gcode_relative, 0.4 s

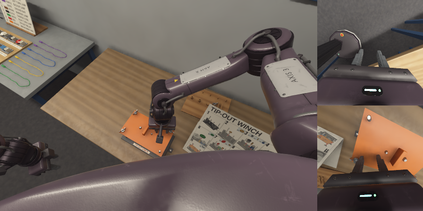R 344 -65 970, 0 -1 -100, 21 98 -1, 38. L 287 419 960, 0 -1 -100, 95 32 0, 41. Base. Head -10 60. Camera 120 -8 1615, 49 -9 -87, -17 -98 0

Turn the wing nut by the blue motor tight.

T1 G91 G1 X10.6 Y-22.9 Z-0.2 A0.1 B0.3 C4.8 S37.8
T2 G91 G1 X0.2 Y-0.4 Z0.1
